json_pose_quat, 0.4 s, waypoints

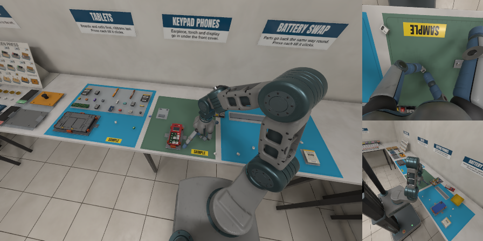R 410 98 23, 0 0 -100, 71 70 0, 14, tips 0 -17 157, 124 0 138, 0 17 157, -124 0 138. Base. Camera 13 171 692, 59 6 -81, 11 -99 0
{"arm": {"position": [0.410, 0.098, 0.023], "rotation": [0.001, -0.385, -0.923, -0.001], "gripper": 0.014, "thumb": [0.000, -0.017, 0.157], "index": [0.124, 0.000, 0.138], "middle": [0.000, 0.017, 0.157], "ring": [-0.124, 0.000, 0.138]}, "base": [0.000, 0.000, 0.000]}

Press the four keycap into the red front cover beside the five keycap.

{"arm": {"gripper": 0.000, "thumb": [0.000, -0.008, 0.158], "middle": [0.000, 0.008, 0.157]}}
